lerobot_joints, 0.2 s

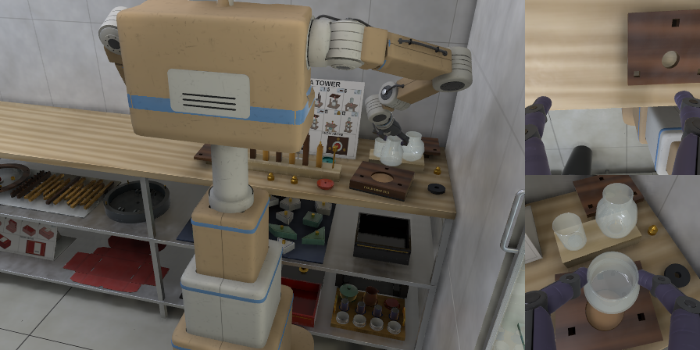R joints 63 65 -106 110 -14 -60 -145, 441 -435 172, 65 -28 -70, -40 -91 -1, 45, tips 0 -31 146, 0 31 146. L joints 25 5 -2 90 12 -116 79, 428 310 182, 0 0 -100, 0 -100 0, 126, tips 0 75 146, 0 -74 147. Torso joints 646. Base. Camera -1038 -368 838, 84 22 -49, 26 -97 0
{"right_j1.pos": 63.2, "right_j2.pos": 64.5, "right_j3.pos": -105.8, "right_j4.pos": 110.0, "right_j5.pos": -14.4, "right_j6.pos": -59.6, "right_j7.pos": -145.0, "right_grip.pos": 35, "right_thumb_x.pos": 0.0, "right_thumb_y.pos": -30.6, "right_thumb_z.pos": 145.9, "right_index_x.pos": 0.0, "right_index_y.pos": 30.6, "right_index_z.pos": 146.4, "left_j1.pos": 25.5, "left_j2.pos": 4.8, "left_j3.pos": -2.1, "left_j4.pos": 89.9, "left_j5.pos": 12.4, "left_j6.pos": -115.5, "left_j7.pos": 78.6, "left_grip.pos": 100, "left_thumb_x.pos": 0.0, "left_thumb_y.pos": 74.6, "left_thumb_z.pos": 146.0, "left_index_x.pos": 0.0, "left_index_y.pos": -74.1, "left_index_z.pos": 146.5, "t1.pos": 646.2, "forward.pos": 0.0, "left.pos": 0.0, "turn_left.pos": 0.0}

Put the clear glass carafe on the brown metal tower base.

{"right_j1.pos": 58.3, "right_j2.pos": 58.8, "right_j3.pos": -105.4, "right_j4.pos": 109.2, "right_j5.pos": -15.0, "right_j6.pos": -68.0, "right_j7.pos": -138.1, "right_grip.pos": 24, "right_thumb_x.pos": 0.0, "right_thumb_y.pos": -12.8, "right_thumb_z.pos": 140.9, "right_index_x.pos": 0.0, "right_index_y.pos": 3.2, "right_index_z.pos": 138.2, "left_j1.pos": 25.5, "left_j2.pos": 4.8, "left_j3.pos": -2.1, "left_j4.pos": 90.0, "left_j5.pos": 12.4, "left_j6.pos": -115.6, "left_j7.pos": 78.6, "left_grip.pos": 100, "left_thumb_x.pos": 0.0, "left_thumb_y.pos": 74.6, "left_thumb_z.pos": 146.0, "left_index_x.pos": 0.0, "left_index_y.pos": -74.1, "left_index_z.pos": 146.5, "t1.pos": 646.2, "forward.pos": 0.1, "left.pos": 0.1, "turn_left.pos": 0.0}
